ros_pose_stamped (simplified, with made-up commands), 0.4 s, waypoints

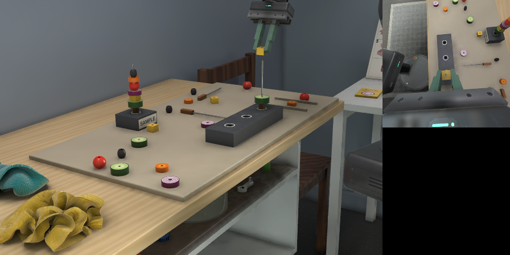R 488 61 213, -14 48 -87, 95 30 1, 21. Base. Camera -524 1080 461, 75 -58 -31, -62 -79 -3
pose: {position: {x: 0.4883, y: 0.0610, z: 0.2132}, orientation: {x: -0.571, y: -0.780, z: -0.154, w: 0.206}}
gripper: {position: 0.0211}
base: {forward: 0.0000, left: 0.0000, turn_left: 0.000}

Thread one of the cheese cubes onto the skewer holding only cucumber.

pose: {position: {x: 0.4847, y: 0.0631, z: 0.1566}, orientation: {x: -0.570, y: -0.780, z: -0.154, w: 0.207}}
gripper: {position: 0.0204}
base: {forward: 0.0000, left: 0.0002, turn_left: 0.000}
